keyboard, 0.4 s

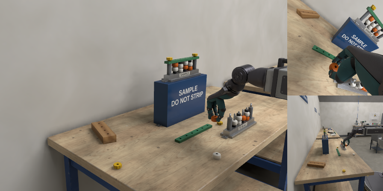R 297 404 1102, 0 100 0, -55 0 83, 25, tips 16 27 122, 21 67 123, 4 68 123, -13 61 120, -28 63 108. Base. Camera 526, 0 27 96, 100 0 0

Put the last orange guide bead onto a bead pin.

> d68 r27 w54 k1 q15 x15 thumb 0 -4 1 index 0 3 0 middle 0 2 0
